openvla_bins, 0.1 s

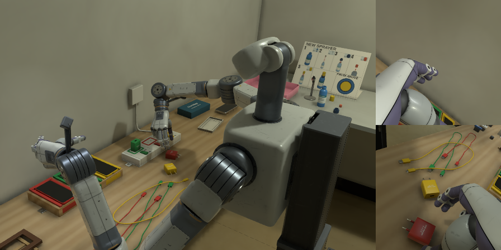R -82 74 1712, 23 90 37, -23 42 -88, 68, tips 15 5 124, 24 89 126, 6 88 125, -10 40 66, -22 39 60. L -358 41 1131, 4 -24 97, 100 -6 -6, 96, tips 15 12 123, 21 -106 124, 4 -106 125, -13 -107 122, -28 -104 102. Base. Camera 894, 5 -90 -44

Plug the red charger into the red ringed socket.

128 128 128 127 129 129 181 128 128 128 128 128 128 128 128 128 128 128 128 128 128 128 128 128 128 128 128 128 255 128 128 128 128 128 128 128 128 128 128 128 128 128 128 128 128 128 128
